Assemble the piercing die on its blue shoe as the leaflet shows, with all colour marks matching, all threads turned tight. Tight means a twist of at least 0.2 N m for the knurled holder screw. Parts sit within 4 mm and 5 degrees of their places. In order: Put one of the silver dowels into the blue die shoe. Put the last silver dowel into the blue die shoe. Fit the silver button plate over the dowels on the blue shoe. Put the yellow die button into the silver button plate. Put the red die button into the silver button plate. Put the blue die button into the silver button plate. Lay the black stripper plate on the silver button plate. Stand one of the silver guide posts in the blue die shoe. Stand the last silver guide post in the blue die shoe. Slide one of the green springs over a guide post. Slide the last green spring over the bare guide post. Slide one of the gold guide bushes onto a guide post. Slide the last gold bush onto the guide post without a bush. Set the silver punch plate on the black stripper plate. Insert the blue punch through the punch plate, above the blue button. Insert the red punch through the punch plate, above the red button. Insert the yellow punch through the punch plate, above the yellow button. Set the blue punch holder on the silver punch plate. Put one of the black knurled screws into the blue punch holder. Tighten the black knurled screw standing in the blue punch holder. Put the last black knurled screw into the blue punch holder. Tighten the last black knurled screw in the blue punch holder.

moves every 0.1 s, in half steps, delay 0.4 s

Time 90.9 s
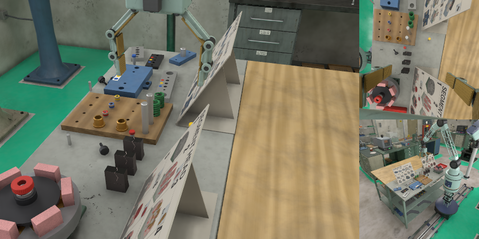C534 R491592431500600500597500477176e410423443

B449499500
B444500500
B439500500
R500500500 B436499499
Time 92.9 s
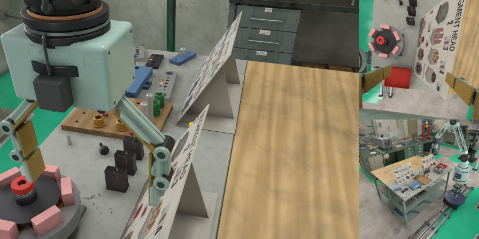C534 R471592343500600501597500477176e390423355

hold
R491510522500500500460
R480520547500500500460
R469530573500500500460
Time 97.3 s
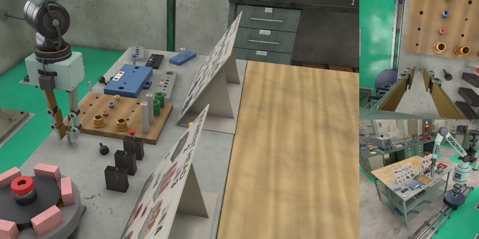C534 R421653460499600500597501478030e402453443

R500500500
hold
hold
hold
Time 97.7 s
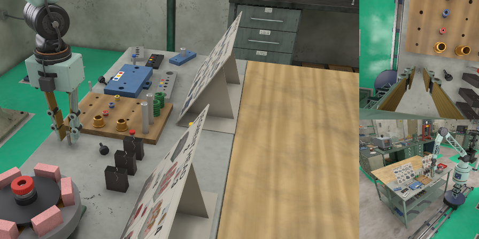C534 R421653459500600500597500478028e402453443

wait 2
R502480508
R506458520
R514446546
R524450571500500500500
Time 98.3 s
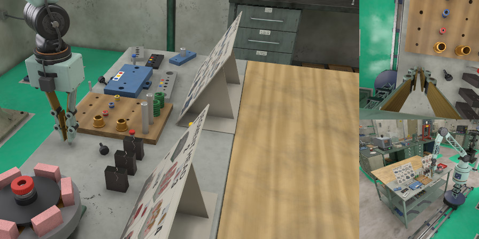C534 R422653460500600500597500478008e402453443

R530454592
R531456597
R534470601
R534484604
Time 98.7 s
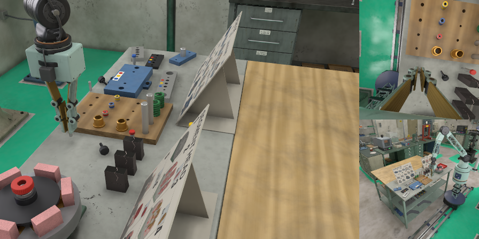C534 R423646464500600500597500477008e397449442

R536496609
R536502609
R535502607
R537502608
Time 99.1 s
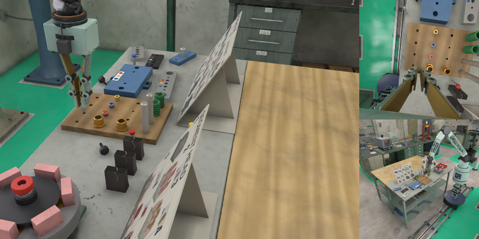C534 R430637484499600498597500477008e391448447

R535502607
R536502609
R537504608
R535502607
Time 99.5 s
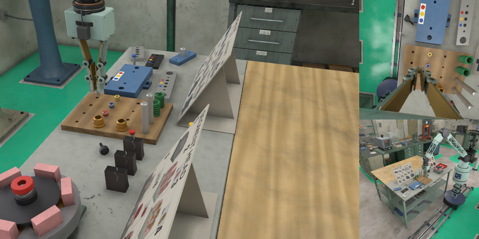C534 R437636507499600498597501477008e391456457

R537506608
R537508608
R535514607
R534518604
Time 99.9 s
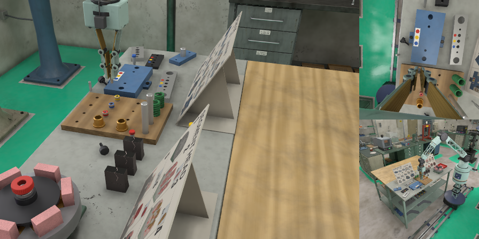C534 R446636532499600498597501477008e394470471

R532522593
R525522577
R514524549
R507524523
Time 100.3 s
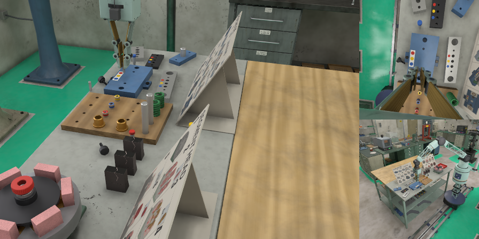C534 R453638554499600498597501477008e396487482

R503518507
hold
R501500498
hold
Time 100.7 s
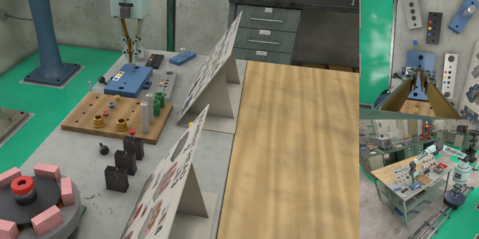C534 R458642568499600498597500477008e398498488

hold
R500508500
R500516500
R500522500
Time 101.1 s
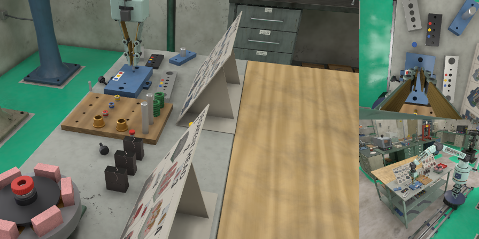C534 R458643568500600500597500478008e398498487

R500520500
R500518500
R500518500
hold
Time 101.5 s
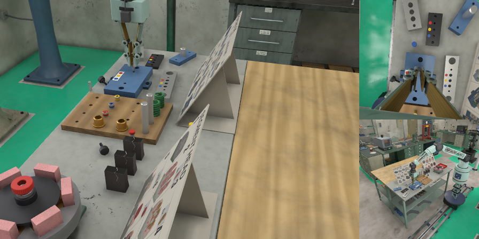C534 R458645568500600500597500477008e398499488

hold
hold
hold
R501504498500500500513
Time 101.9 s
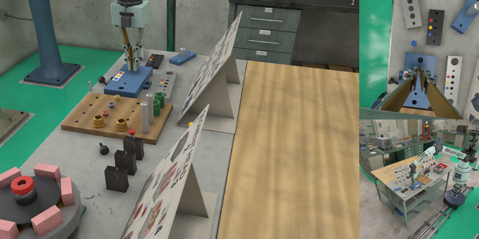C534 R458649568500600500597500477008e399501488

hold
hold
hold
hold
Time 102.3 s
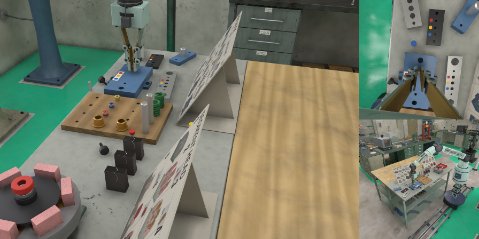C534 R458649568500600500597500478008e399501488

hold
R499476502
R498452499500500500508
R488438493
R474450481
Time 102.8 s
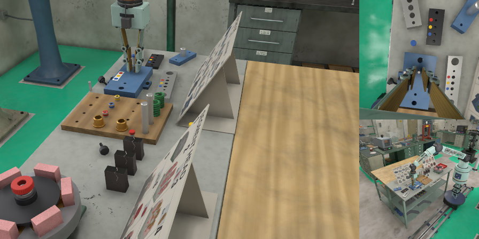C534 R458650568500600500597500477022e399501488

R450474467
R428492448
R415506440
R411508438
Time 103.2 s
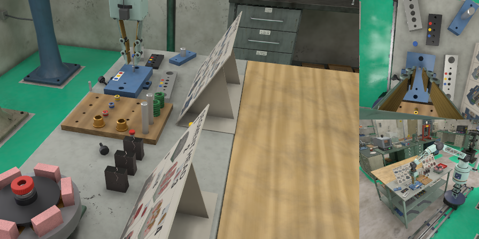C534 R456641567500600501597500477028e397495486

R411508438
R413508439
R423508445
R438510456
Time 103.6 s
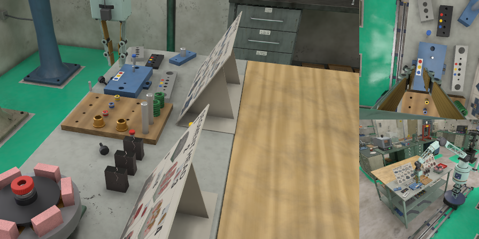C534 R441639556501600502597499477030e390480482

R462514474
R481516488
R495514497
hold
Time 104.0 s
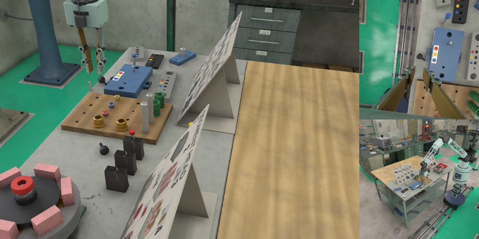C534 R423641543502600502597499477030e380467478

hold
hold
hold
hold
